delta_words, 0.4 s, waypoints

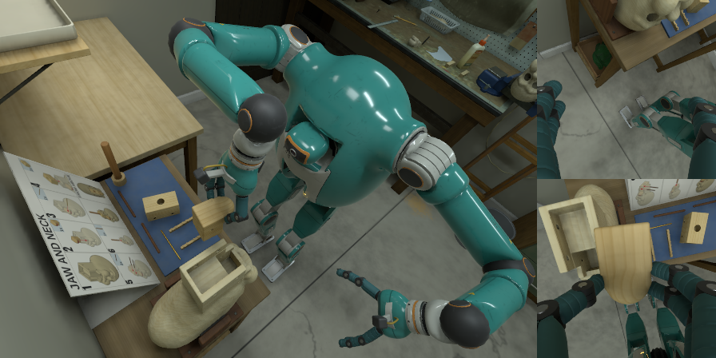R 6 513 285, -18 98 -11, -51 0 86, 43, tips 0 -30 145, 12 31 147, -12 28 146. L 311 654 129, -54 80 24, -8 -33 94, 126, tips 0 75 145, 12 -74 147, -12 -74 147. Base. Camera 1620, 16 80 57, 98 -20 0

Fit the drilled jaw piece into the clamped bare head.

R right 55 down 5 near 42 ccw 6 tipleft 1 close 15t500527491i500477493m500478493 L right 0 B500500500
